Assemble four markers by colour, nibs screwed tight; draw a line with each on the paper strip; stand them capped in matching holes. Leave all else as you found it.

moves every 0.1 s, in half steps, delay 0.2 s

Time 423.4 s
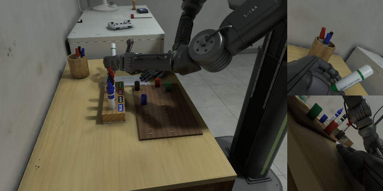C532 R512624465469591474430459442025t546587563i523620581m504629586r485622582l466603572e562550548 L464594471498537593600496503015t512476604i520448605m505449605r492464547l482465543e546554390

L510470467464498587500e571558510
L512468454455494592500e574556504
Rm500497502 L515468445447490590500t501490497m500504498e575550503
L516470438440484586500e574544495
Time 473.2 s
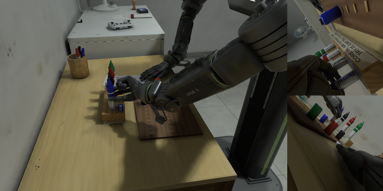C532 R512624465469591474430459442025t546587563i522621581m504629586r485622582l466603572e562550548 L474591392403524493508500400015t513473604i520445605m505445606r492466553l482467548e553525333

Ri500499501 L516438517537492472500r500500498l500500498
L521442533555488458500e511472483
L527452552570486446500r500500498l500500498e505480491
L530462574578482439500
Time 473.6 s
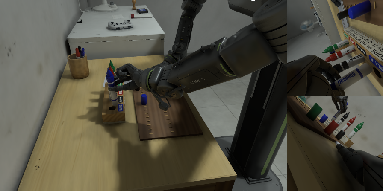C532 R512624465469591474430459442025t546587563i523621581m504629586r485622582l466603572e562550548 L476581393407535494511513402015t512474605i519446605m506446605r492466550l482467546e556520329

L530474590582480436500
L531484606583480435500
L529494618583478435500
Rm499498501 L527504626583478435500t501482493r500499499l500499499
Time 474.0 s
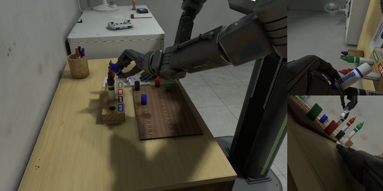C532 R512624465469591474430459442025t546587563i522620581m504629586r485622582l466603572e562550548 L481576406425565508533548418015t513474605i519446605m506446605r492467549l482467544e555518329

L525512632581476434500
L522520633580476435500
L518528631579474433500
Rm500499501 L515534624579474433500t502482494r500499499l500499500
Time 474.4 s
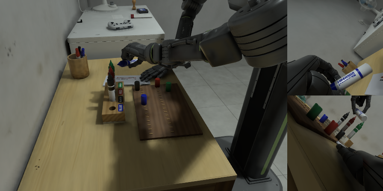C532 R512624465469591474430459442025t546587563i523620581m503629586r485622582l466603572e562550548 L485578426448579532560561448015t512474604i519446605m506446605r492466548l482466543e549525337

L509540615579472433500
L504546601577472434500
L498552587577470434500
L493554566574470435500
